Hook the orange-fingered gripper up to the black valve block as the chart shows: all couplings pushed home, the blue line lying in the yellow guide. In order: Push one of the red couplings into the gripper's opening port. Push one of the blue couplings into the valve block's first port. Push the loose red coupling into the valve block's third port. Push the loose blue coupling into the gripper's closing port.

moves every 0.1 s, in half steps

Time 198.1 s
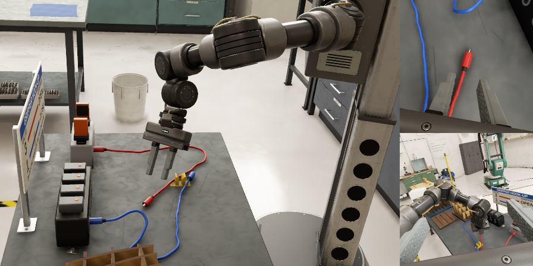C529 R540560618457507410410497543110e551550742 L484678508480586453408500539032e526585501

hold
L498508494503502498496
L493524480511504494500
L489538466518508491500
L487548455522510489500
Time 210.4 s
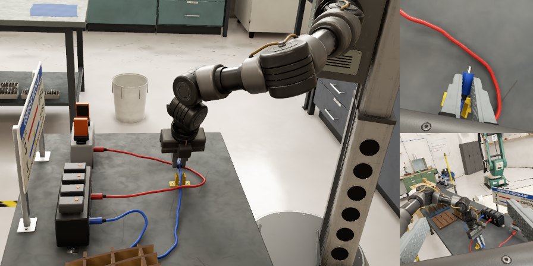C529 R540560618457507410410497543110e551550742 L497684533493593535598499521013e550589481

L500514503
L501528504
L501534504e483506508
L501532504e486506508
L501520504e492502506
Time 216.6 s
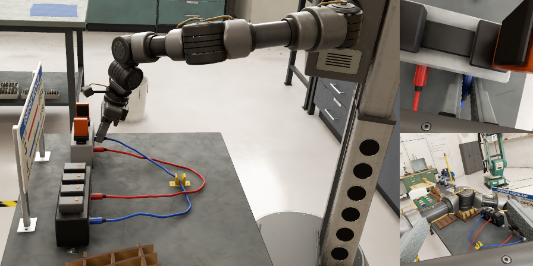C529 R540560618457507410410497543110e550550742 L439683559466594494484500599013e508595529

hold
L497500500
hold
L500496500500500500507
L511478502
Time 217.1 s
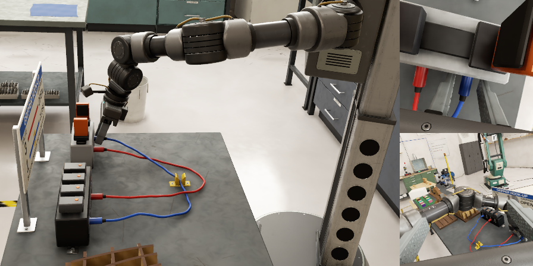C529 R540560618457507410410497543110e551550742 L438683559466594494484500599032e508595530

L522456503
L540434503500498500500e511456464
L554424500501496502500e518446457
L570428493501492504500e527454445
L582438486498488507540
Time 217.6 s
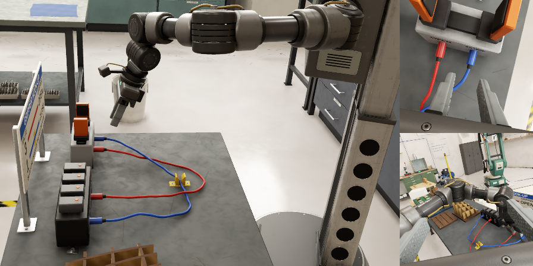C529 R540560618457507410410497543110e551550742 L451666558463593493480499598032e513585520

L590452481498488507540e530466450
L595464477498488507540e531452457
L600474473499486506534e531438465
L600480471498486504500e529442471
L600482471498488504500e526454478
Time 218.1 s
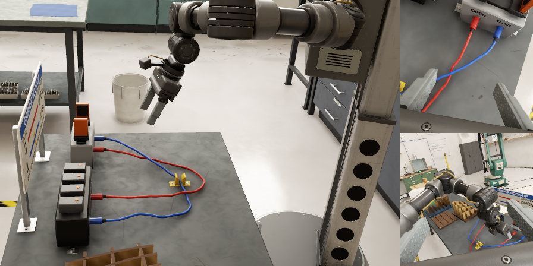C529 R540560618457507410410497543110e551550742 L476658552459590487470499595080e520573509

L597484470497488502500e522456483
L579486476498490501500e517468490
L559490482498492501500e511474494
L532496489e504486502
Le501490502
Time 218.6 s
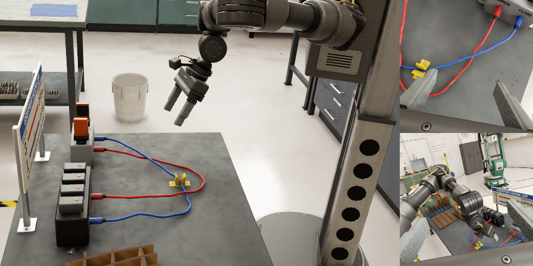C529 R540560618457507410410497543110e551550742 L491655548457589484464500593080e525565507

hold
hold
hold
hold
hold
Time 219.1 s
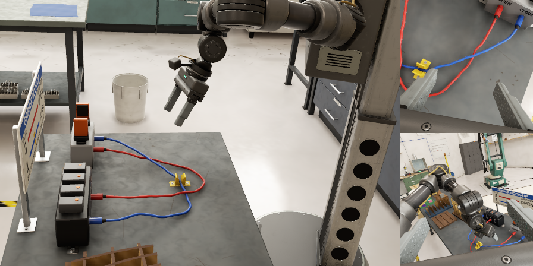C529 R540560618457507410410497543110e551550742 L491655548458589484464500593080e525565507

hold
hold
hold
hold
hold
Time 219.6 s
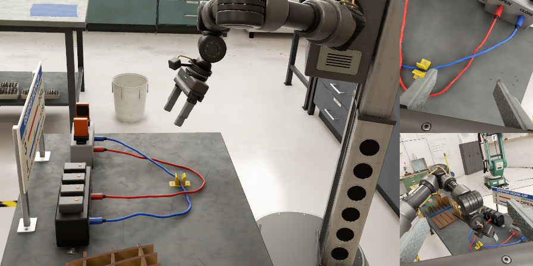C529 R540560618457507410410497543110e551550742 L491655548458589484464500593080e525565507

done
